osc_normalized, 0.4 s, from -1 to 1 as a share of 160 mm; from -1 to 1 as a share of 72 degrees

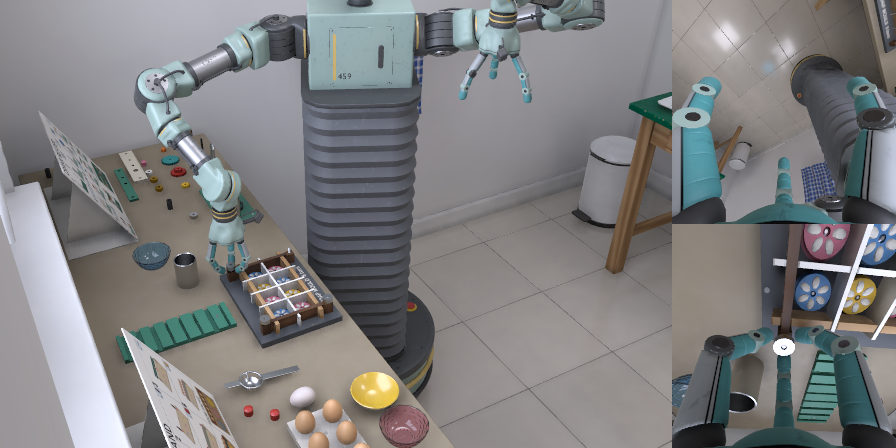R 416 -349 62, 0 0 -100, 100 0 0, 30, tips 0 -23 146, 20 11 146, -20 11 147. L 358 289 506, 0 0 -100, 34 -94 0, 142, tips 0 82 147, 71 -41 147, -71 -41 147. Base. Camera 1908 -127 1200, -83 3 -56, 4 100 -1

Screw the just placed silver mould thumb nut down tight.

[0.001, 0.004, 0.004, 0.001, 0.000, 0.179, 0.58, 0.000, 0.000, 0.000, 0.000, 0.000, 0.000, 0.000, 0.000, 0.000, 0.000, 0.002, 0.000, 0.000, 0.000, 0.000, -1.00, 0.000, 0.000, 0.000, 0.000, 0.000, 0.000, 0.000, 0.000, 0.000, 0.000, 0.000, 0.000]
